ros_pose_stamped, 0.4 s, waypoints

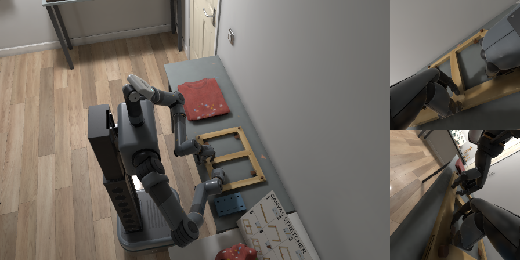R 443 -113 18, 39 8 -92, 10 99 12, 11, tips 16 27 123, 25 64 125, 6 45 63, -14 43 56. L 399 16 34, 0 0 -100, -94 -33 0, 5, tips 17 -31 123, 25 -61 125, 6 -43 75, -13 -40 67. Base. Camera 133 -909 1575, 12 60 -79, 98 -18 2
right_pose: {position: {x: 0.4427, y: -0.1126, z: 0.0184}, orientation: {x: 0.059, y: 0.978, z: 0.051, w: 0.195}}
right_gripper: {position: 0.0109}
right_thumb: {thumb_x: 0.0156, thumb_y: 0.0272, thumb_z: 0.1230}
right_index: {index_x: 0.0251, index_y: 0.0643, index_z: 0.1251}
right_middle: {middle_x: 0.0056, middle_y: 0.0449, middle_z: 0.0630}
right_ring: {ring_x: -0.0136, ring_y: 0.0430, ring_z: 0.0561}
left_pose: {position: {x: 0.3990, y: 0.0162, z: 0.0343}, orientation: {x: -0.816, y: 0.578, z: 0.000, w: 0.002}}
left_gripper: {position: 0.0046}
left_thumb: {thumb_x: 0.0171, thumb_y: -0.0314, thumb_z: 0.1234}
left_index: {index_x: 0.0248, index_y: -0.0615, index_z: 0.1245}
left_middle: {middle_x: 0.0056, middle_y: -0.0435, middle_z: 0.0748}
left_ring: {ring_x: -0.0131, ring_y: -0.0402, ring_z: 0.0668}
base: {forward: 0.0000, left: 0.0000, turn_left: 0.000}

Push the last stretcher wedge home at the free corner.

right_pose: {position: {x: 0.4515, y: -0.1105, z: 0.0543}, orientation: {x: 0.060, y: 0.978, z: 0.052, w: 0.194}}
right_gripper: {position: 0.0144}
right_thumb: {thumb_x: 0.0171, thumb_y: 0.0242, thumb_z: 0.1236}
right_index: {index_x: 0.0251, index_y: 0.0641, index_z: 0.1251}
right_middle: {middle_x: 0.0056, middle_y: 0.0444, middle_z: 0.0640}
right_ring: {ring_x: -0.0135, ring_y: 0.0425, ring_z: 0.0570}
left_pose: {position: {x: 0.4023, y: 0.0164, z: 0.0606}, orientation: {x: -0.802, y: 0.597, z: 0.000, w: 0.002}}
left_gripper: {position: 0.0261}
left_thumb: {thumb_x: 0.0183, thumb_y: -0.0152, thumb_z: 0.1233}
left_index: {index_x: 0.0259, index_y: -0.0767, index_z: 0.1245}
left_middle: {middle_x: 0.0056, middle_y: -0.0435, middle_z: 0.0749}
left_ring: {ring_x: -0.0131, ring_y: -0.0402, ring_z: 0.0669}
base: {forward: 0.0001, left: 0.0000, turn_left: -0.001}
